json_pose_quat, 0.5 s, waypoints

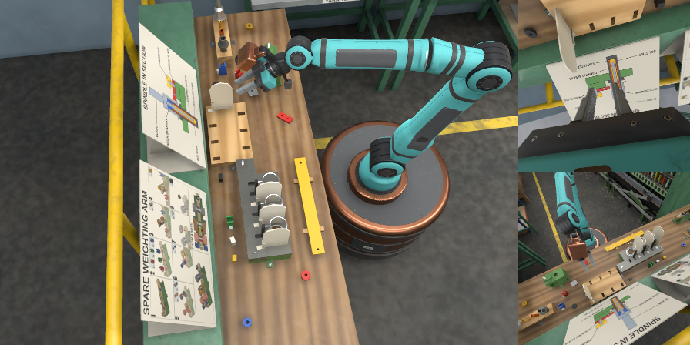R 547 -334 1072, 75 -33 -57, 41 91 0, 30. Camera 975 458 2227, -24 -38 -89, -85 53 0
{"arm": {"position": [0.547, -0.334, 1.072], "rotation": [0.456, 0.185, 0.865, -0.095], "gripper": 0.030}}

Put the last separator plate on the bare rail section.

{"arm": {"position": [0.544, -0.417, 1.010], "rotation": [0.451, 0.188, 0.867, -0.097]}}
